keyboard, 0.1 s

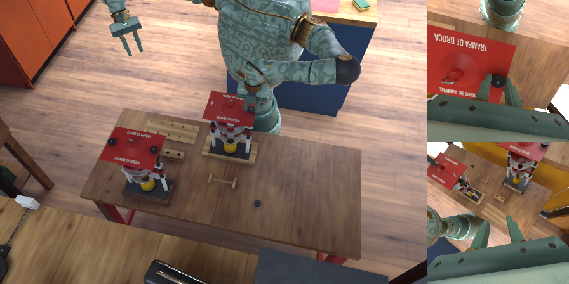R -334 900 1062, 27 85 -46, -86 0 -50, 36. L 120 1036 873, 1 100 0, 97 -1 -25, 28. Base. Camera 1365, -2 82 57, 100 3 0

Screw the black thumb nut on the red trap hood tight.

L> d1 s1 e11 x9
